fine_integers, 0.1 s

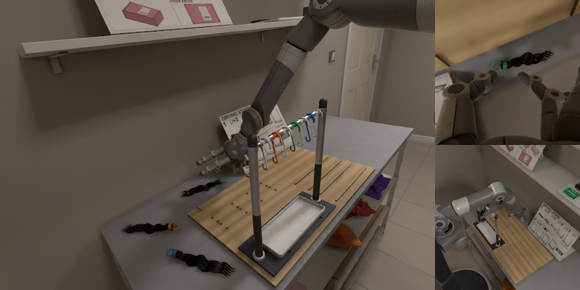R 751 -175 81, 51 8 -86, 52 77 37, 38, tips 0 -32 176, 30 124 157, 0 30 178, -30 122 159. Base. Camera 314 541 588, 49 -76 -42, -86 -49 -12
75107,-17452,8091,8665,24968,3389,3784,0,-3163,17625,3034,12442,15689,0,2951,17814,-3034,12210,15935,0,0,0

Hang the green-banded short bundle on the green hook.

75889,-17461,7982,13210,23997,4000,3962,0,-3255,17618,3034,12473,15661,0,3041,17810,-3034,12528,15622,-8,6,0
